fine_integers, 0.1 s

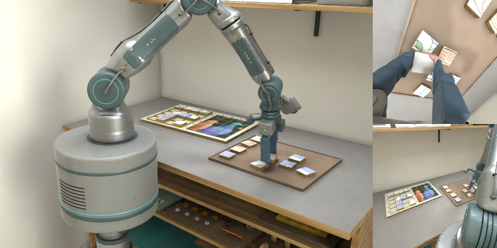R 379 -441 66, 20 1 -98, 98 6 20, 46. Base. Camera -933 -968 652, 78 53 -33, 56 -83 0
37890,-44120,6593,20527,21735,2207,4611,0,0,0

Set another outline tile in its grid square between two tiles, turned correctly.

41078,-38501,7349,19182,23098,2388,4029,22,10,0
